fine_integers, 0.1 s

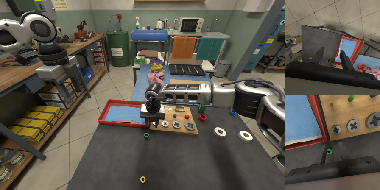R 468 -48 67, -1 0 -100, -10 -99 0, 39. L 437 253 298, 0 -1 -100, 99 -10 0, 50. Base. Head 0 39. Camera 126 0 544, 78 0 -63, 0 -100 0
46774,-4804,6736,31333,-1591,-173,3861,43705,25286,29757,23294,21023,-99,5037,0,0,0,1,6815

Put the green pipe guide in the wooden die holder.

44580,-3149,6421,31266,-1596,1255,3861,43708,25295,29755,23294,21023,-94,5037,-1,0,1,19,6814
